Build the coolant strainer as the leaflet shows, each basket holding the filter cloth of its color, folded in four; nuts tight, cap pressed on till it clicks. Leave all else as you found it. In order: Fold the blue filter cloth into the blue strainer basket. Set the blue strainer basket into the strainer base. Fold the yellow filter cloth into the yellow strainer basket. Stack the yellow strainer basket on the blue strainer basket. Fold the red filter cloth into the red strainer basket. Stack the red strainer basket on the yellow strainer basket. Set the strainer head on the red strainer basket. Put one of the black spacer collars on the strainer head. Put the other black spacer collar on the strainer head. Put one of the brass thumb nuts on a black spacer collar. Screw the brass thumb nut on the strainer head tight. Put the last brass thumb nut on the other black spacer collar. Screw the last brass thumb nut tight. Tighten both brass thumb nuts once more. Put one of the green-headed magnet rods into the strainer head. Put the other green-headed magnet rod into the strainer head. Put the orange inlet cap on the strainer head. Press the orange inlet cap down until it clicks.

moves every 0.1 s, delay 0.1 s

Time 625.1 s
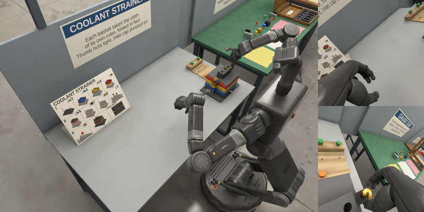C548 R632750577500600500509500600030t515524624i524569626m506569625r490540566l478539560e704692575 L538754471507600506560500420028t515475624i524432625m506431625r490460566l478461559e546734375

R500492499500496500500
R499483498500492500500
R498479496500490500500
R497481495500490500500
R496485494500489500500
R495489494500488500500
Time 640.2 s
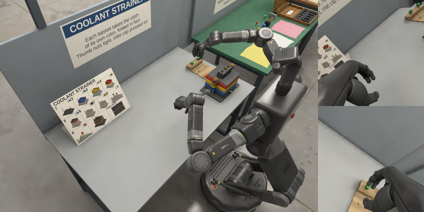C548 R572751596500600500433500574030t515524624i523569625m506569625r490540566l479540559e668700575 L538755471507600506560500420028t515475624i524432625m506431625r490460566l478461559e546734375

R496518529
R497517524501498501500
R497518521501498500500
R498519517500497500500
R498520515
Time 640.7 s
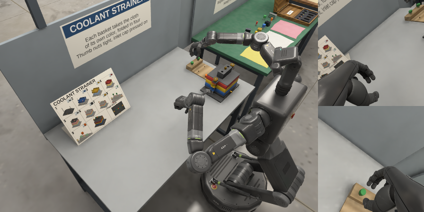C548 R569760609500600500430500571030t515524624i523569625m506569625r490540566l479540559e664708575 L538754471507600506560500420028t515475624i524432625m506431625r490460566l478461559e546734375

R499521512500497501500
R499520509
R500514506
hold
hold
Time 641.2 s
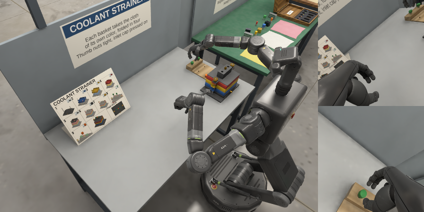C548 R568770615500600499427500569030t515524624i523569625m506569625r490540566l479540559e661715576 L538754471507600506560500420028t515475624i524432625m506431625r490460566l478461559e546734375

hold
hold
R500503500
R500507500
R500512499e496503499
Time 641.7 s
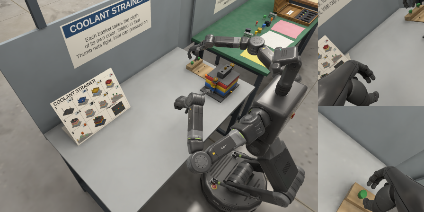C548 R568771615500600500428500569030t515524624i523569625m506569625r490540566l479540559e661715576 L538754471507600506560500420028t515475624i524432625m506431625r490460566l478461559e546734375

R501513500
R501512500
R502512500
R501510500
R501508500
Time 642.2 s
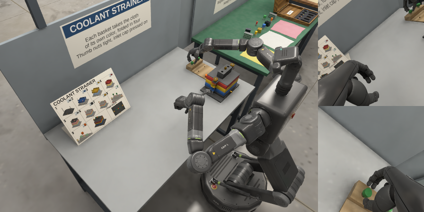C548 R568778615500600500428500569030t515524624i523569625m506569625r490540566l479540559e660717575 L538754471507600506560500420028t515475624i524432625m506431625r490460566l478461559e547734375

R501504500
R501503500
hold
hold
hold
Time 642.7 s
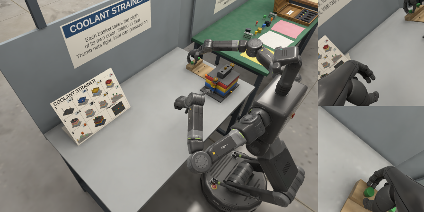C548 R567780615500600500428500569030t515524624i523569625m506569625r490540566l479540559e660719575 L538754471507600506560500420028t515475624i524432625m506431625r490460566l478461559e547734375

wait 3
R502498499
hold
hold
R501499500
hold
Rt500502500i500498500m500498500
Rt500504500i500495500m500495500
Rt500504500
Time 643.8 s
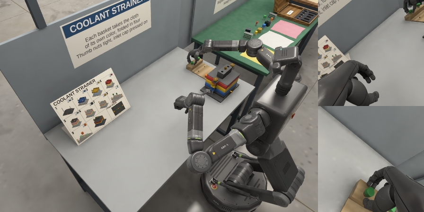C548 R567780615500600500428500569028t515525624i523568625m506568625r490540566l479540559e660719575 L538754471507600506560500420028t515475624i524432625m506431625r490460566l478461559e547734375

R501499501t500504500i500495500m500495500
Rt500504500i500495500m500495500
R501499500t500504500i500495500m500495500
R501499499500499500500t500499500i500495500m500501500
Rt501509497i499497498m500497498r500500499l500500499
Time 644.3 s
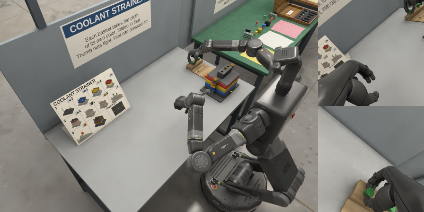C548 R567780615500600500428500569018t515528625i524561626m506562626r490540566l479540559e660719575 L538754471507600506560500420028t515475624i524432625m506431625r490460566l478461559e547734375

Rt502519494i499493497m499492496r500500497l500500497
Rt502523492i498492496m499490496
Rt501517495i499492498m499492497r500500497
Rm500492497r500500497l501500498
Rl501501498
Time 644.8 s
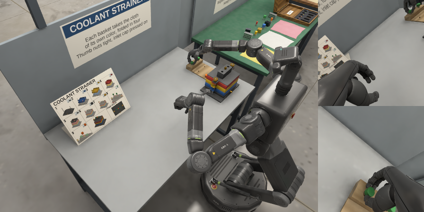C548 R567780615500600500427500568016t515531624i523561625m506562625r490540563l479540557e660719575 L538754471507600506560500420028t515475624i524432625m506431625r490460566l478461559e547734375

Rr500500497l501501498
Ri498492497r500500497l500500498
hold
Rr500501497l500500498
hold
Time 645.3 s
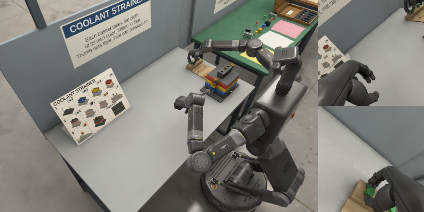C548 R567780615500600500427500568016t515531624i523561625m506562625r490540559l479540553e660719575 L538754471507600506560500420028t515475624i524432625m506431625r490460566l478461559e547734375

hold
R502497500r499501499l500501499
R502496500
R501494500
R501493500r500501499l500501499
R501491500
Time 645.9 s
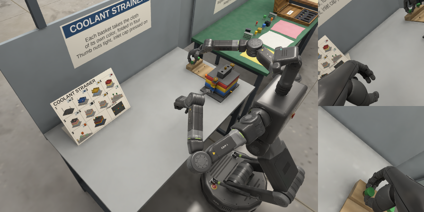C548 R567779615500600500427500568016t515531624i523561625m506562625r490542557l478541552e660719575 L538754471507600506560500420028t515475624i524432625m506431625r490460566l478461559e547734375

R501490500
R501488500
R501487500
R502486500
R502485500
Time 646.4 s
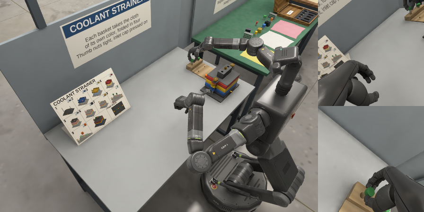C548 R567774615500600500427500568016t515531624i523561625m506562625r490542556l478542551e660717575 L538754471507600506560500420028t515475624i524432625m506431625r490460566l478461559e547734375

R502483500
R501481500
R501477500e499487498
R501476499
R502483499
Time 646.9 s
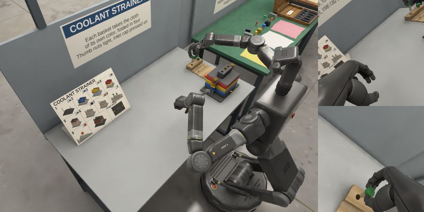C548 R567765615500600500427500568016t515531624i523561625m506562625r490542556l478542551e661713575 L538754471507600506560500420028t515475624i524432625m506431625r490460566l478461559e547734375

hold
hold
R501499501
hold
hold
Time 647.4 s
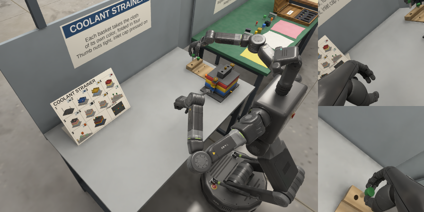C548 R568763615500600500427500568016t515531624i523561625m506562625r490542556l478542551e661711575 L538754471507600506560500420028t515475624i524432625m506431625r490460566l478461559e547734375

R503489496
R505479494
R507472492
R508474490500499500500
R508474488
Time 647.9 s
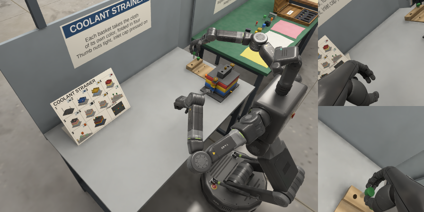C548 R569755613500600500427500568016t515531624i523561625m506562625r490542556l478542551e663708575 L538754471507600506560500420028t515475624i524432625m506431625r490460566l478461559e547733375

R509474487t502518495i499490497m500490496r500501500
R510475485500499500500t502521493i498489496m500489495e511484500
R511476483t502523492i498488496m499488495
R512476480500499500500
R513476477500498500500
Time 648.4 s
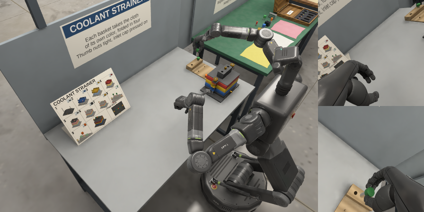C548 R573744606499600500426499567015t515531624i523560625m506562625r490543556l478542551e669701575 L538754471507600506560500420028t515475624i524432625m506431625r490460566l478461559e547733375

R515476473t502520493i498490496m500490495
R516476469500498500500t501516495i499492497m501492496
R517477466500497500500t501517495m500491496e517484498
R518479464
R520483463499498499500t502520494i498491497m499490496
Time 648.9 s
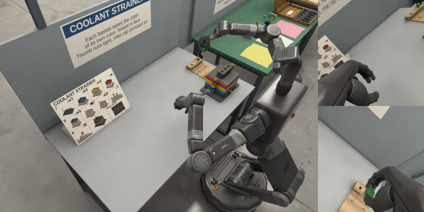C548 R580733591499600501423499564016t515530624i524560625m506562625r490543556l478542551e677694575 L538754471507600506560500420028t515475624i524432625m506431625r490460566l478461559e547733375

R521487463499498499500t502522492i498489496m500489495
R522492466499497500500t502523492m500488495
R522496467500497500500
R522499469e517495499
R522499468500498499500e517493498
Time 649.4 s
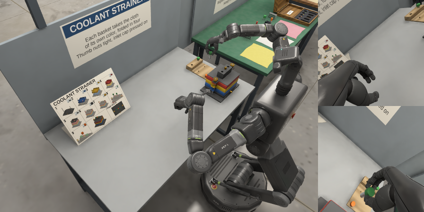C548 R590728574499600501421499561015t515531624i524560625m506562625r490543556l478542551e686691575 L538754471507600506560500420028t515475624i524432625m506431625r490460566l478461559e547733375

R522500470499498500500
R522500472499497500500
R521501476
R520501478500498499500
R518503480
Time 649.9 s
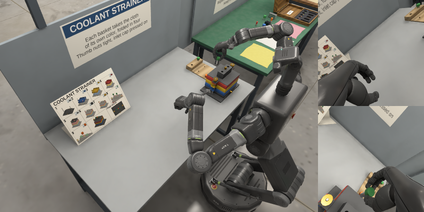C548 R600729560499600500419499559015t515531624i524560625m506562625r490543556l478542551e694689574 L538754471507600506560500420028t515475624i524432625m506431625r490460566l478461559e547734375

R517506482
R516510484e510500500
R515511486e509499499
R510508490
hold
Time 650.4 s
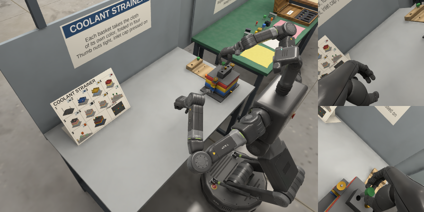C548 R608733551500600501418500558015t515531624i524560625m506562625r490543556l478542551e698689574 L538754471507600506560500420028t515475624i524432625m506431625r490460566l478461559e547734375

R501499500
hold
hold
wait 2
R500500501
hold
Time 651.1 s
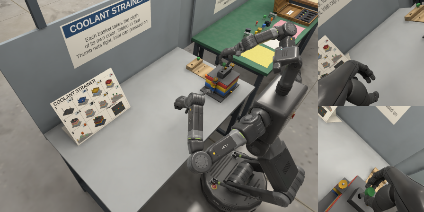C548 R608733551500600500418500558015t515531624i524560625m506562625r490543556l478542551e699689574 L538754471507600506560500420028t515475624i524432625m506431625r490460566l478461559e547734375

hold
hold
R501500500t503523492i497488496
R502502500
R502503500
R501504500t502516495i498492497m500491497
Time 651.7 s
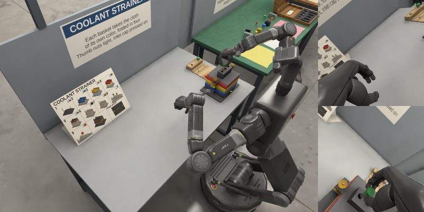C548 R608734551500600500418500558015t515531624i524560625m506562625r490543556l478542551e699689574 L538754471507600506560500420028t515475624i524432625m506431625r490460566l478461559e547734375

R501504500
R501504500
R501503500m500491496
R500503500
R500502500
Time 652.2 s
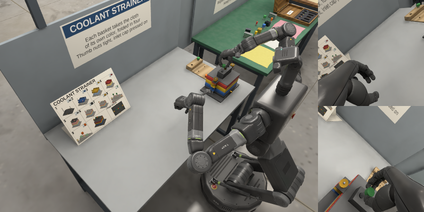C548 R608736551500600500418500558015t515531624i523560625m506562625r490543556l478542551e699690575 L538754471507600506560500420028t515475624i524432625m506431625r490460566l478461559e547734375

R501502500
R501502500
R501503501
R501504501
R501504500
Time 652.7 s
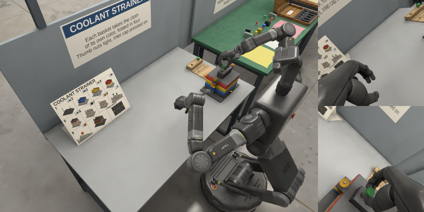C548 R608738551500600500418500558015t515531624i523560625m506562625r490543556l478542551e698691575 L538754471507600506560500420028t515475624i524432625m506431625r490460566l478461559e547734375

hold
hold
hold
R501502500
R501504500
R501506501
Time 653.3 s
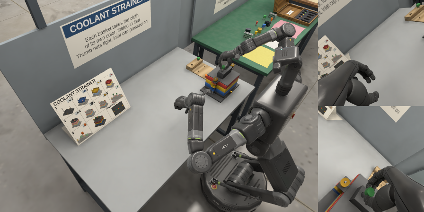C548 R608739551500600500418500558015t515531624i523560625m506562625r490543556l478542551e698691575 L538754471507600506560500420028t515475624i524432625m506431625r490460566l478461559e547734375

R500506501
R501506500
R501506500
R501505500
R500504500
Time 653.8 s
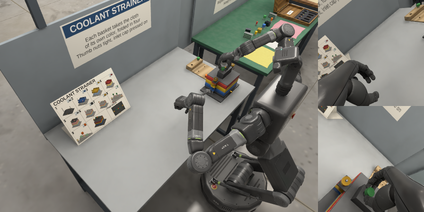C548 R608743551500600500418500558015t515531624i523560625m506562625r490543556l478542551e698693576 L538754471507600506560500420028t515475624i524432625m506431625r490460566l478461559e547734375

R501502500t500516495
hold
R501500501
hold
hold
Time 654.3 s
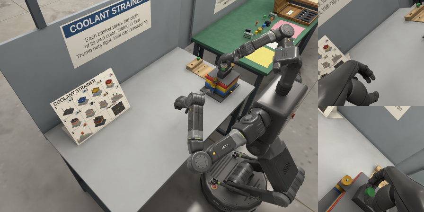C548 R608744551500600500418500558015t515530624i523560625m506562625r490543556l478542551e698693576 L538754471507600506560500420028t515475624i524432625m506431625r490460566l478461559e547734375

R501501500
R501503500
R501504500
R501503500
R501502500
R500502500
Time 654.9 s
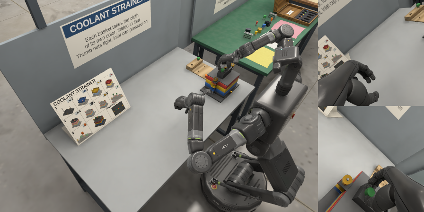C548 R608746551500600500418500558015t515530624i523560625m506562625r490543556l478542551e698694576 L538754471507600506560500420028t515475624i524432625m506431625r490460566l478461559e547734375

R500502500
R501503500t501518494
Rt502520493i498491497m500489495
Rt503522492i498489496m500488494
R500503501t503523492m500487494
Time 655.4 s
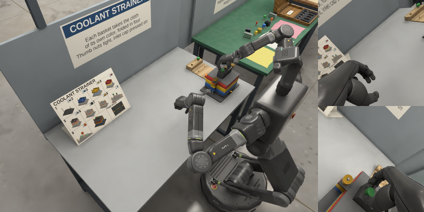C548 R608746551500600500418500558015t514531624i523560625m506562625r490543556l478542551e697694576 L538754471507600506560500420028t515475624i524432625m506431625r490460566l478461559e547734375

hold
hold
R500501501
R501500501
R500498500
R501496500
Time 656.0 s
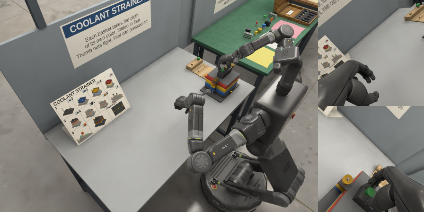C548 R608746551500600500418500558015t515531624i523560625m506562625r490543556l478542551e697694576 L538754471507600506560500420028t515475624i524432625m506431625r490460566l478461559e547734375

hold
hold
hold
R500501500
R500503500t502518494i498491497m500491496
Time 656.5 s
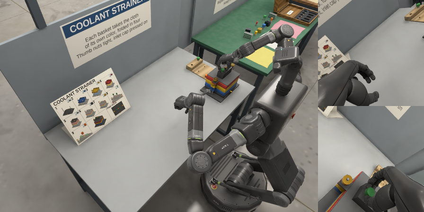C548 R608745551500600500418500558015t515531624i523560625m506562625r490543556l478542551e698694576 L538754471507600506560500420028t515475624i524432625m506431625r490460566l478461559e547734375

Rt501506499i499497499m500497499
R501501501t500499500i500501500m500501500
Rt500499500i500501500m500501500
Rt500498500i500502500m500502500
Rt500497500i500502500m500502500
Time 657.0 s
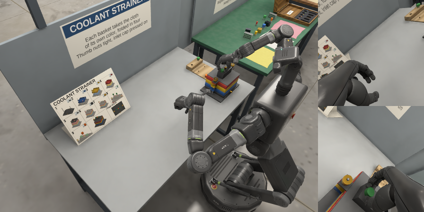C548 R608746551500600500418500558019t515529624i524562625m507564625r490543556l478542551e697695577 L538754471507600506560500420028t515475624i524432625m506431625r490460566l478461559e547734375

Rt500495500i500505500m500504500r500499501l500499501
Rt500495500i500506500m500504500r500499502l500500503
Rt500495500i500506500m500504500r500498506l500499504
Ri500505500r500499504l501498506
Rt500500501i500504500r500499507
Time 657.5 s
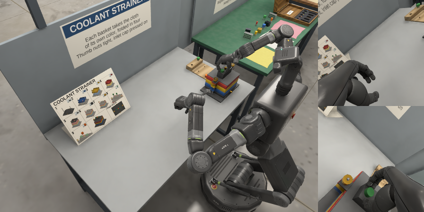C548 R608746551500600500418500558029t515524624i523568625m507568625r490541560l478541554e697695577 L538754471507600506560500420028t515475624i524432625m506431625r490460566l478461559e547734375

Rt500502500m499502500l500499502
R500499500t500502500r500499504l500500502
hold
Rt500503500i500502501l501499502
Rt501509498i500497500m500496499r500500499l501500500
